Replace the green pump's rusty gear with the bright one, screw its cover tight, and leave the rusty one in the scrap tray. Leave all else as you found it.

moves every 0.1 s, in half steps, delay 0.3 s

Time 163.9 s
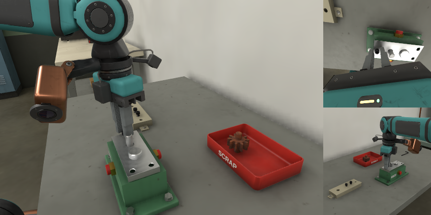C525 R477561352500600500575500434019

R497496500501350499500
R499496499501350499500
R500498500500350500500
R499498499501350499500
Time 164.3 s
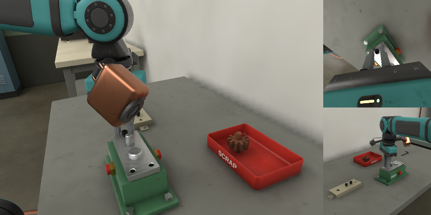C525 R477561352500600500600500508019

R497498500501350499500
R497498500501350499500
R497498500501352499500
R497498500501352499500
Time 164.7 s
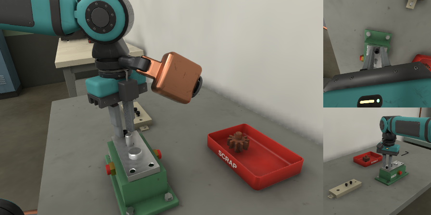C525 R477561352499600500563500577019

R497496500500352500500
R499496499500350500500
R499496499500350500500
R499498499500350500500
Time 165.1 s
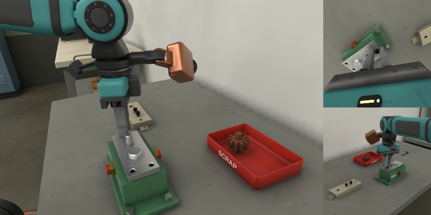C525 R477561352500600500488500599019

R497498500501350501500
R497498500501350501500
R499498501501350501500
R500498500501350501500
